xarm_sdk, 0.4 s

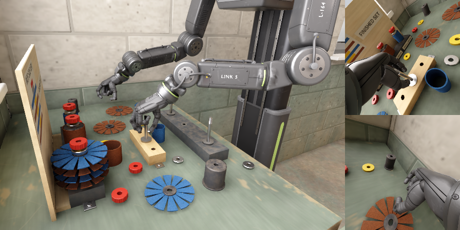R 493 -311 45, 25 21 -95, 63 -78 0, 25, tips 13 13 91, 13 65 91, 5 36 62, -8 33 55, -18 33 50. L 452 57 71, 6 -3 -100, -90 43 -7, 21, tips 13 -23 104, 20 -56 105, 5 -57 105, -8 -34 56, -18 -33 50. Base. Camera 658 595 358, -44 -81 -39, -88 46 4
right.set_servo_cartesian([492.7, -310.9, 44.8, -179.8, -18.9, 38.8])
right.set_gripper_position(262)
right.move_thumb(12.8, 13.5, 90.7)
right.move_index(13.3, 65.3, 91.1)
right.move_middle(5.1, 36.5, 62.4)
right.move_ring(-8.2, 33.5, 55.4)
right.move_little(-18.1, 33.2, 49.9)
left.set_servo_cartesian([452.0, 57.1, 70.7, -176.2, -0.2, -115.4])
left.set_gripper_position(220)
left.move_thumb(12.8, -22.8, 104.0)
left.move_index(19.7, -56.0, 105.3)
left.move_middle(5.0, -56.6, 104.7)
left.move_ring(-8.3, -33.6, 55.5)
left.move_little(-17.9, -32.9, 50.2)
base.move(0.0, 0.0, 0.0)

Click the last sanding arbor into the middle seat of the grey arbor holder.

right.set_servo_cartesian([492.8, -311.0, 44.6, -179.8, -18.9, 38.8])
right.set_gripper_position(263)
right.move_thumb(12.9, 13.3, 90.8)
right.move_index(13.3, 64.9, 91.2)
right.move_middle(5.1, 36.5, 62.8)
right.move_ring(-9.0, 33.5, 55.4)
right.move_little(-17.9, 33.1, 50.2)
left.set_servo_cartesian([452.1, 57.6, 56.0, -176.2, -0.1, -115.4])
left.set_gripper_position(227)
left.move_thumb(13.0, -22.3, 104.1)
left.move_index(19.5, -56.6, 105.3)
left.move_middle(4.8, -56.2, 104.8)
left.move_ring(-8.3, -33.0, 55.3)
left.move_little(-17.6, -33.2, 50.6)
